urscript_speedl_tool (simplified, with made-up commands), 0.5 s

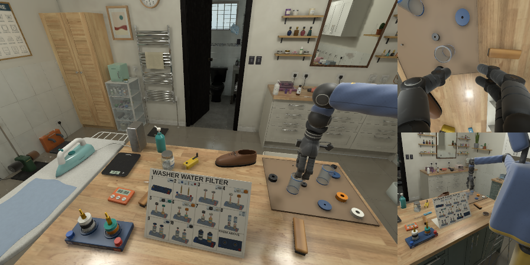R 462 575 627, -1 100 0, -34 -1 -94, 56, tips 0 -40 177, 15 39 178, -15 38 178. Base. Camera 788, 0 51 86, 100 1 0

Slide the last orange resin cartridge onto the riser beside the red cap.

speedl(in_tool([0.249, -0.097, 0.117, 0.00, 0.00, 0.00]), a=5)
rq_move(160)
set_thumb([0.000, 0.000, 0.000])
set_index([0.000, 0.000, 0.000])
set_middle([0.000, 0.000, 0.000])
set_base([0.000, 0.000, 0.000])
